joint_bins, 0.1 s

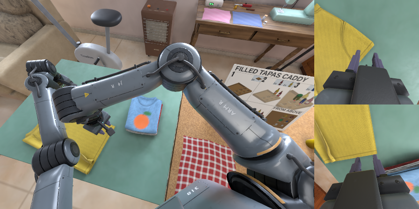R joints 103 -9 -103 78 -69 15 142, 444 153 878, 1 14 -99, 61 -78 -11, 38. L joints 64 3 -7 41 -8 -99 45, 736 277 877, 10 15 -98, 61 -79 -6, 39. Torso joints 298. Camera 214 -28 1409, 38 -20 -90, -46 -89 0

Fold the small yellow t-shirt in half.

129 125 125 127 127 127 125 103 130 129 132 122 129 131 128 105 128
